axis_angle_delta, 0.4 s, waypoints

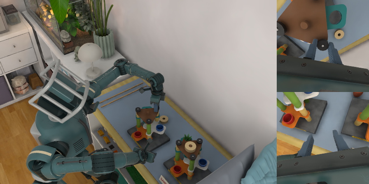R 436 105 126, 15 69 -71, 98 -22 0, 53. L 426 349 228, 0 0 -100, 5 100 0, 30. Base. Camera 654 -850 1480, -20 71 -68, 97 24 -3

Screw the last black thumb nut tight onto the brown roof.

right rotation: -0.98 0.15 0.09 0.1
left position: 0.0 0.0 0.0; rotation: 0.00 0.00 1.00 1.0; gripper: 4.5
base: 0.0 0.0 0.0
